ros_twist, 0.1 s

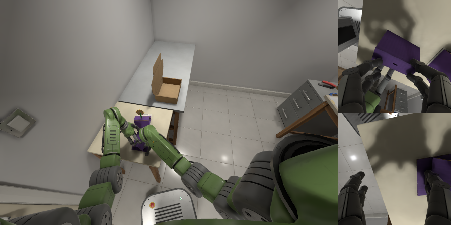R 443 8 19, 9 -9 -99, 50 86 -3, 126, tips 18 -74 147, 18 75 146, -18 79 144, -18 -74 147. L 504 115 84, -11 -33 -94, 99 6 -13, 59, tips 18 41 146, 18 -34 143, -18 -40 147, -18 36 145. Base. Camera 101 -15 850, 59 -12 -80, -20 -98 0

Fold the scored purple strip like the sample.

right_twist: {linear: {x: -0.018, y: -0.001, z: -0.010}, angular: {x: 0.13, y: 0.21, z: -0.31}}
right_gripper: {position: 0.126}
right_thumb: {thumb_x: 0.000, thumb_y: 0.000, thumb_z: 0.000}
right_index: {index_x: 0.000, index_y: 0.000, index_z: 0.000}
right_middle: {middle_x: 0.000, middle_y: -0.011, middle_z: -0.002}
right_ring: {ring_x: 0.000, ring_y: 0.000, ring_z: 0.000}
left_twist: {linear: {x: 0.000, y: 0.000, z: 0.000}, angular: {x: 0.00, y: 0.00, z: 0.00}}
left_gripper: {position: 0.066}
left_thumb: {thumb_x: 0.000, thumb_y: 0.000, thumb_z: 0.000}
left_index: {index_x: 0.000, index_y: 0.000, index_z: 0.000}
left_middle: {middle_x: 0.000, middle_y: 0.000, middle_z: 0.000}
left_ring: {ring_x: 0.000, ring_y: 0.000, ring_z: 0.000}
cmd_vel: {linear: {x: 0.000, y: 0.000}, angular: {z: 0.00}}
